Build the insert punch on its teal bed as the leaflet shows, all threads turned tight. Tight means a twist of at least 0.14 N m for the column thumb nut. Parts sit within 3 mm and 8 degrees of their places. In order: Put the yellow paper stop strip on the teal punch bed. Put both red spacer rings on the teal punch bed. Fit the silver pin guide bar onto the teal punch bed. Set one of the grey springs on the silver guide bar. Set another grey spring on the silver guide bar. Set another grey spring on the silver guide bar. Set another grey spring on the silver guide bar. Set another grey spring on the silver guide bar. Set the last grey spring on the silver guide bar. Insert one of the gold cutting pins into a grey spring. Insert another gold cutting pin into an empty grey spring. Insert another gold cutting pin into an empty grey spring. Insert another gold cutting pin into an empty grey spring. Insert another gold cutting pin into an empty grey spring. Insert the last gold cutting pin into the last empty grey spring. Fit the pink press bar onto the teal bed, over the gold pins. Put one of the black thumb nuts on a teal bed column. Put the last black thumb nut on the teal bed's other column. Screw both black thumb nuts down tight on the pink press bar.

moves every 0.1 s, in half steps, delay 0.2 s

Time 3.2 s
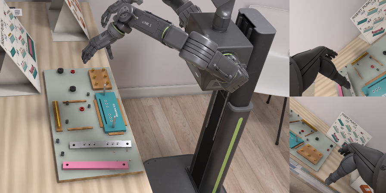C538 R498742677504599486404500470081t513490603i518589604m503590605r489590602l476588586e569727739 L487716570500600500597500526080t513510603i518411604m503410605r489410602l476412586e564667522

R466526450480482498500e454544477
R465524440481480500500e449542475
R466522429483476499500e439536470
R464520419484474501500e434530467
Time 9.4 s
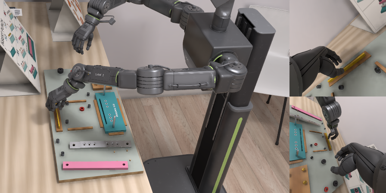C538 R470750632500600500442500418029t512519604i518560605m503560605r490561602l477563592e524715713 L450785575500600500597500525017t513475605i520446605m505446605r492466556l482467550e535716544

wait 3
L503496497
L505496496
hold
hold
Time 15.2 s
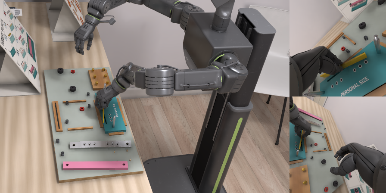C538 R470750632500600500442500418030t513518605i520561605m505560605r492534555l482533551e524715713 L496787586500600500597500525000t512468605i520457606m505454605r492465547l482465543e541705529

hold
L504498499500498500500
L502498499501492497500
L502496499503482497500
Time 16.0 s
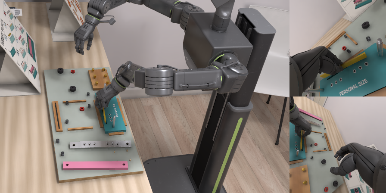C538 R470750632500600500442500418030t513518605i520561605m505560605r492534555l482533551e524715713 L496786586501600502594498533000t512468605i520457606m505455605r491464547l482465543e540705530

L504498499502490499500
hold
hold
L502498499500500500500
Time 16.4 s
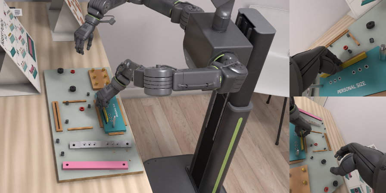C538 R470750632500600500442500418030t513518605i520561605m505560605r492534555l482533551e524715713 L496786587502600503591497542000t512468605i520457606m505455605r491464547l482465543e540706531

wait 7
L504500499499500504500
L504500499496500508500
L506500498496502512500
L504500499496502512500t505486495i499503498m499506497
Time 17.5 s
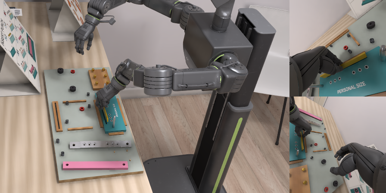C538 R470750632500600500442500418030t513518605i520561605m505560605r492534555l482533551e524715713 L496786587502600503591497542000t512468605i520457606m505455605r491464547l482465543e540706532

L504504499
L504506499
L504508499499500503500
L504510499e497502505
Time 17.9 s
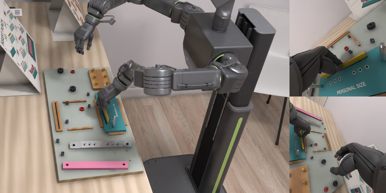C538 R470750632500600500442500418030t513518605i520561605m505560605r492534555l482533551e524715713 L496786586496600501591503541000t513468605i520457606m505455605r491464547l482465543e540707532

L502510499
L502510499
L502508499
hold
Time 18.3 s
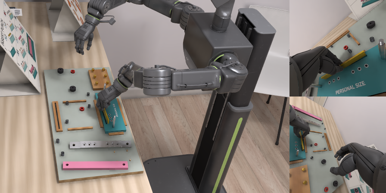C538 R470750632500600500442500418030t513518605i520561605m505560605r492534555l482533551e524715713 L496788586495600500591504541000t513468605i520457606m505455605r491464547l482465543e539707533

L502508499
hold
hold
hold
L501496497
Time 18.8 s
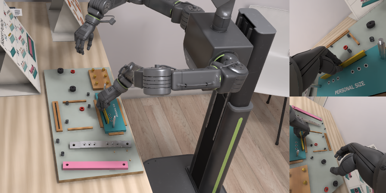C538 R470750632500600500442500418030t513518605i520561605m505560605r492534555l482533551e524715713 L496788587495600500591505541000t513468605i520457606m505455604r491464547l482465543e539708533

L502486499
L502484499
Lt503486495i499503498m500504498
hold
hold
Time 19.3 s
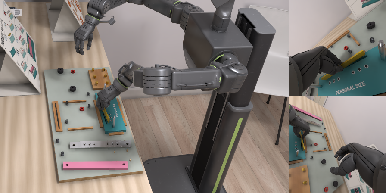C538 R470750632500600500442500418030t513518605i520561605m505560605r492534555l482533551e524715713 L496787587495600500591505541000t513468605i520457606m505455604r491464547l482465543e539707533

hold
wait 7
L501498497498504501500t502486495i499503498
L502498499496508499500
L502500499493512498500
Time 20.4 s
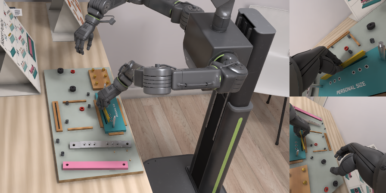C538 R470750632500600500442500418030t513518605i520561605m505560605r492534555l482533551e524715713 L496786587495600500591505541000t513468605i520457606m505455604r491464547l482465543e539707533

L502500499493512498500
L502502499493510498500
L502502499
L502506499
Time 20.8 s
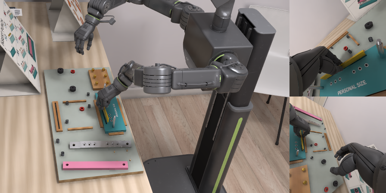C538 R470750632500600500442500418030t513518605i520561605m505560605r492534555l482533551e524715713 L496787587496600498593505537000t513468605i519457606m505455604r491464547l482465543e539706533

L502508499500500500500
L502510499
L502510499
hold
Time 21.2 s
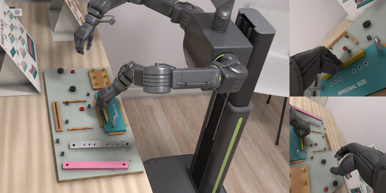C538 R470750632500600500442500418030t513518605i520561605m505560605r492534555l482533551e524715713 L496787587496600496594505534000t513468605i519457606m505455604r491464547l482465543e539706534

L503506497
hold
hold
hold
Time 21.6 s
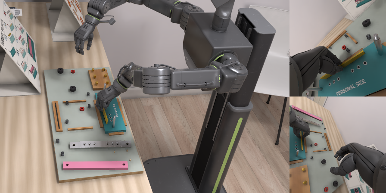C538 R470750632500600500442500418030t513518605i520561605m505560605r492534555l482533551e524715713 L496789587496600496594505534000t512468605i519457606m505455604r491464547l482465543e539707534

L502488499e501488502
L504478499
L502478499
hold
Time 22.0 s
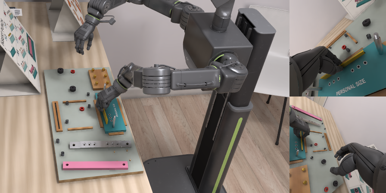C538 R470750632500600500442500418030t513518605i520561605m505560605r492534555l482533551e524715713 L496789586496600496594505534000t513468605i519457606m505455604r491464547l482465543e539707534

hold
L502496499
hold
Lt501486495i500503498
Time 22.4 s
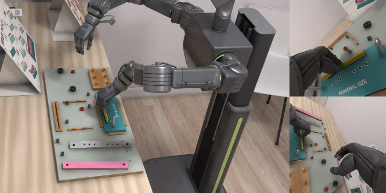C538 R470750632500600500442500418030t513518605i520561605m505560605r492534555l482533551e524715713 L496786587496600496594505534000t512468605i519457606m505455604r491464547l482465543e539705534

hold
hold
hold
hold
hold
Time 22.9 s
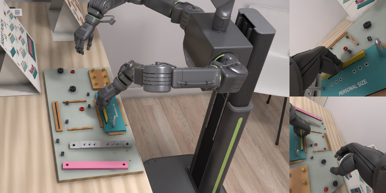C538 R470750632500600500442500418030t513518605i520561605m505560605r492534555l482533551e524715713 L496786587496600496594505534000t512468605i520457606m505455604r491464547l482465543e539705534

L502500499500498500500
L502500499498496501500
L502500499498494501500
L502500499497494499500
L502502499
L502504499
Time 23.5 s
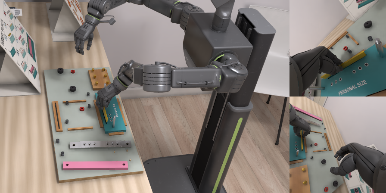C538 R470750632500600500442500418030t513518605i520561605m505560605r492534555l482533551e524715713 L496786587496600495593505536000t512468605i520457606m505455605r491464547l482465543e539705534

L502506499
L502508499
L502510499
L502510499
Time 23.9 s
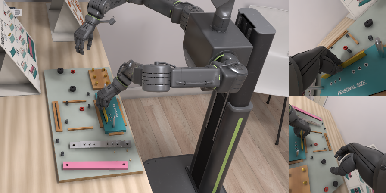C538 R470750632500600500442500418030t513518605i520561605m505560605r492534555l482533551e524715713 L496787587497600494593505537000t512468605i520457606m505455605r491464547l482465543e538706535

L504508499
L503506497
hold
hold
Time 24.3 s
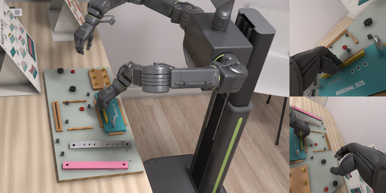C538 R470750632500600500442500418030t513518605i520561605m505560605r492534555l482533551e524715713 L496789587497600494593505538000t512468605i520457606m505455605r491464547l482465543e538707535

hold
L502500499
R502502499 Lt502489497i499502499m500503499
R495518510500504500500 Lt501496499i500501500m500501500
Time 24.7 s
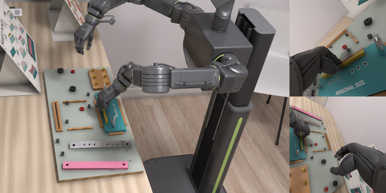C538 R470750632500600500442500418030t513518605i520561605m505560605r492534555l482533551e524715713 L496789587497600494593505537000t512468605i520457606m505455605r491464547l482465543e538707535

R487540523500506500500 Lt500501500i500499500m500499500
R477566539500510500500 Lt500501500i500498501m500499500
R468586551500512500500e513526513 Lt500502500m500498500
R464600556501514502500e516524516 Lt500502500i500497501m500497500
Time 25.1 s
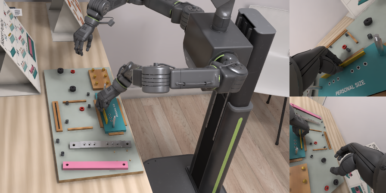C538 R469753634500600500441500419030t513518605i520561605m505560605r492534555l482533551e524716714 L496789587497600494593505537002t512469605i520456606m505454605r491464547l482465543e538707535

R463604561501514502500 Lt500505499i500492500m500494500r500501501l500500501
R463606561501514502500 Lt500510499i500486499m500489500l500501503
R463606561501514502500 L503496497t501511499i500484499m500487500r500502505
R465600558501514502500 L504482499t501508500i500489499m500492500r500501504l501502503
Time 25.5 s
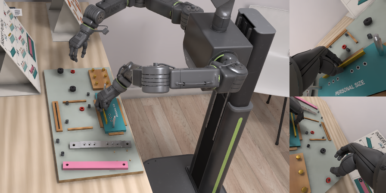C538 R463769643500600500435500424030t513518605i520561605m505560605r492534555l482533551e527720716 L496789587497600494593505537009t512473605i520453607m505449605r491464547l482465544e538708535

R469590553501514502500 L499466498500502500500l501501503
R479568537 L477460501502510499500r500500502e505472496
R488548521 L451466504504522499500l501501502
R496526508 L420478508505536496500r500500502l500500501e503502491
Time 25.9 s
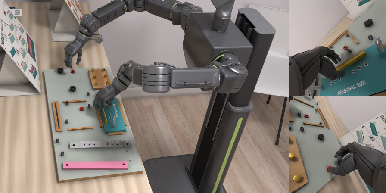C538 R457784652500600500430500429030t513518605i520561605m505560605r492534555l482533551e528725717 L496786587497600494593505537030t513482604i520439605m505439605r491466552l482467547e538706535

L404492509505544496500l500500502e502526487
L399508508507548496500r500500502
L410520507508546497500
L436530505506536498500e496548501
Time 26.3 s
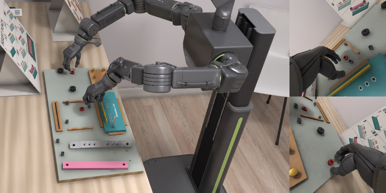C538 R456789654500600500429500430030t513518605i520561605m505560605r492534555l482533551e528727716 L484783588499600497598502520030t513482604i520439605m505439605r491466554l482467549e539705534

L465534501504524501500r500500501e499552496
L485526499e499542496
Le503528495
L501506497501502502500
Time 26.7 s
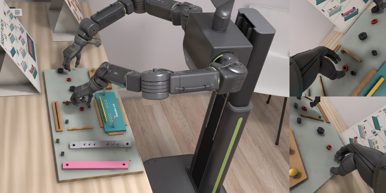C538 R456789654499600500429500430030t513518605i520561605m505560605r492534555l482533551e528727716 L473788589501600500600499501030t513482604i520439605m505439605r491466555l482467550e539712533

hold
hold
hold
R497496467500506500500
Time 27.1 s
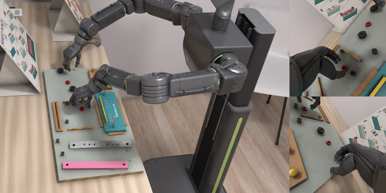C538 R456789654499600500429500430030t513518605i520561605m505560605r492534555l482533551e528727716 L473789589500600500600500499030t513482604i520439605m505439605r491466555l482467550e539715533

R491492436500512500500 L502498499
R485490398500518500500
R482490384500522500500
R486496401500518500500
R493504435
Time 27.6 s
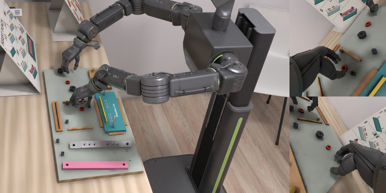C538 R454789646500600500425500433030t513518605i520561605m505560605r492534555l482533551e524728712 L473789589500600500600500499030t513482604i520439605m505439605r491466555l482467550e539715533

R499506466501506502500
hold
hold
hold
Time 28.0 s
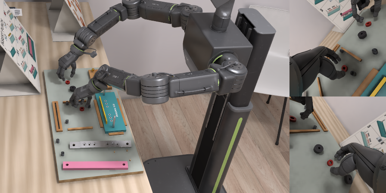C538 R452789634500600500420500439030t513518605i520561605m505560605r492534555l482533551e519730704 L473789589500600500600500499030t513482604i520439605m505439605r491466555l482467550e539715533

hold
R503510495 L504508501500514500500
R504522492 L505516503500526500500
R504528494e494508487 L507524502500526500500
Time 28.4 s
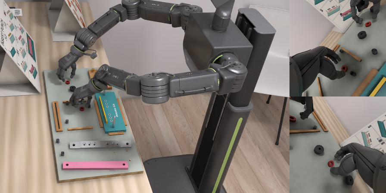C538 R453789633500600500420500440030t513518605i520561605m505560605r492534555l482533551e519730703 L473789589500600500600500499030t513482604i520439605m505439605r491466555l482467550e539715533

R503526495 L504528501
R503516497500500500500 L504522499
hold
L504504499500502500500
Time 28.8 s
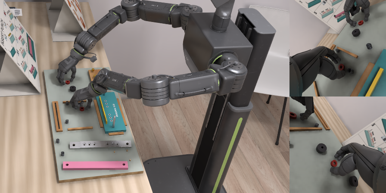C538 R453794632500600500420500440030t513518605i520561605m505560605r492534555l482533551e518731702 L473793590500600500599500487030t513482604i520439605m505439605r491466555l482467550e539717532

hold
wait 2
Rt500504500i500498500m500497500 L499504498t500498500i500503500m500502500
Rt500506500i500496500m500495500 L497504499t500496500i500505500m500504500
Ri500496500
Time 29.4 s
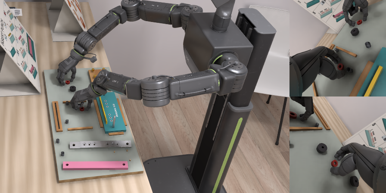C538 R453794632500600500420500440030t512518605i520561605m505560605r492534555l482533551e518731702 L474794590500600500599500486030t513482604i520439605m505439605r491466555l482467550e539718532

Rt500507499i500495500m500494499 L498504501i500505500m500504500
R500504500t501507499i500496500m500495500 Lt500494500i500506500m500504501
Rt501507499i500496500m500495500 L500504500i500506500m500504501
Ri500495500m500495500 Lt500494500i500507500m500505500
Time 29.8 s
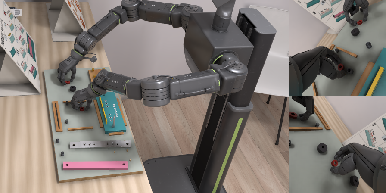C538 R453794632500600500420500440023t512519605i520556605m505554605r492534555l482533551e518731702 L473794590500600500599500486026t513481605i520441606m505444605r491466555l482467550e539718532

Rt501508499i500495500m500495500 Lt500495499i500508499m500506499
Ri500495500m500495500 Lt500495500i500509499m500506500
R500500500i500495500m500495500 L504500501t500495500i500510499m500505500
R500476500t500509499i500495500m500495500 L506478500t499501500m501500500
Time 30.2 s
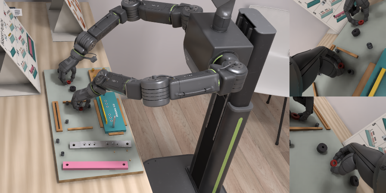C538 R453794632500600500420500440017t512519605i520550605m505548605r492534555l482533551e518731702 L473794590499600500599501486015t513475604i520444606m505450605r491466555l482467550e539718532

R501446497500502500500t500507499m500495500 L506450498500498500500i499508499
R509406495500504500500t501507498i498495498m500498498l500500499 L509410495500496500500t501490497i499505498m500504498l500500499e508442485
R522378490500506500500t503513496i497491496m500496497r500500498l500500498 L517382488500494500500t503481495i498505498m499508497r500500497l501500498e515420476
R539366483501508502500t503516496i497491496l501500498 L531370479500492500500t503479494i498506497m499509497
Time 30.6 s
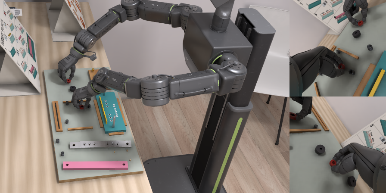C538 R452790632500600500420501440011t511523605i521549606m505543606r492534555l482533551e518730703 L473790590500600500599500487014t512478605i521450606m506451606r491466555l482467550e539716531

R555370475500508500500t503513497m500498499r500500497l501500498 L544372468500492500500t503481494i498509497l501500498
R576388464500508500500t503514496i498489496l501501498 L564388451500492500500i498512496m500508496r500500498l501500498
R596412453500508500500t503514496i498487495m499498499r500500498l501500498e499464504 L582410437499492498500i497515494m500503498r500500498
R616444444500506500500t503515495i497487495r500500498l500500498 L597440425499492498500i496516494m500499500r500500498l500500498e571456415
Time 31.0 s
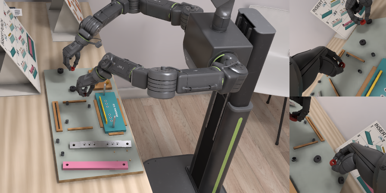C538 R458770630500600500417500444008t512525605i520550606m505542604r492534553l482533548e519723706 L477770586499600500600501491006t512470604i521446607m505457604r491466553l482467548e543704526

R627472438500506500500r500500498l500500498 L607468418499492498500t504486495m500496502r500500498l500500498e579472410
R633496436499506498500t504515495r500500498l500500498 L612496414499492498500i497515495r500500498e582490411
R629518438499508498500 L610520414499492498500e583508415
R612544445499508498500r500501498l500500498e477510463 L594546428499492498500t505486495r500499498l500499498e569526428
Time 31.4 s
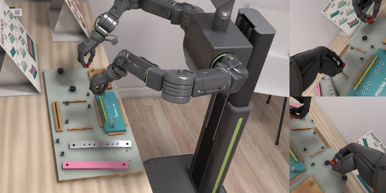C538 R476761622499600500415499447007t511526604i520550606m505541603r492533550l482533546e519718707 L492761575499600500600501495004t511470604i521446607m505459602r492466550l482467546e553696514

R589564457e480518465 L574564444i496516494e549538450
R557564475500504500500 L546564468e524540471
R532552487 L524552484e508530487
R514532497t505514496i498486494m501500500r500501499l500501499 L511532494t505486495i498515495m500500501r500499499l500499499
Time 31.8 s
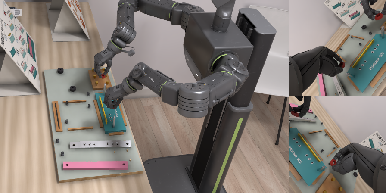C538 R492768613500600500413500450007t511526604i520550606m505541603r492534548l482533544e516719702 L506768564499600500600501499006t511470604i521446606m505457603r492466548l482466544e565699502

hold
hold
Li496517494r500499499
Rr499501499l500501500
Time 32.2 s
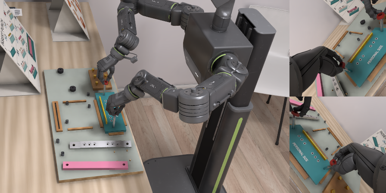C538 R495773613499600500413499451007t512526604i521550606m505541604r492535548l482534543e515722700 L508773563500600500600500499006t512470604i522447606m505457604r492465548l482465543e566703500

hold
hold
hold
L501498502
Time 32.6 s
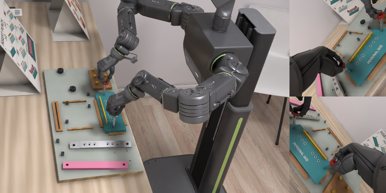C538 R495773613500600500413500451008t512525604i521549606m505541604r491536547l481535543e516722700 L508773563500600500600500499006t512470604i521447606m505457604r492464547l482465543e566703500

R501500502 L501500504t506486494i496516494
hold
Ri496485494m499501501
hold
Lt504485495m501498501
R502498499
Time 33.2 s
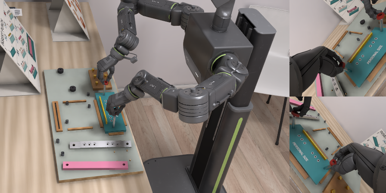C538 R495773613500600500413500451008t512525604i521549606m505541604r491536547l481535543e516722700 L508773563500600500600500499006t513471604i520446607m505457604r492464547l482465543e566703500

hold
hold
hold
hold
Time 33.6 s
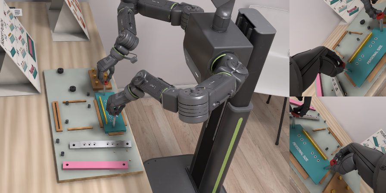C538 R495773613500600500413500451008t512525604i519550606m504542604r491536547l481535543e516722700 L508773563500600500600500499007t513471604i520446606m505457604r492464547l482465543e566703500

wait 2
R501498504 L504496494
R500498506 L507494489498498501500
R500498506
R500500506
R500504506 L503498497498500501500
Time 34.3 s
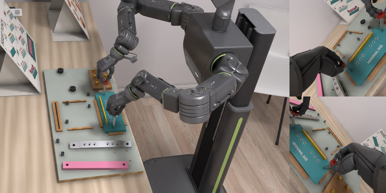C538 R494773613500600500413500451008t512525604i519550606m504542604r491536547l481535543e516722701 L508773563500600500600500499007t513471604i520446606m505457604r492464547l482465543e566703500

R499508504
R501516502
R503526501
R503540501
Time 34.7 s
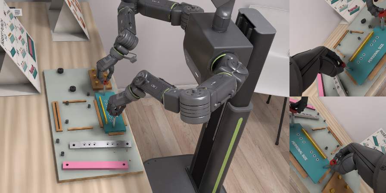C538 R494774614500600500413500451008t512525604i519550606m504542604r491536547l481535543e516722702 L508773562500600499600500499007t513471604i520446606m505457604r492464547l482465543e567703500

R503552501500500500500 Lt502485495m500498501
R502560499
R502562499
R502552499i498485494m501502501
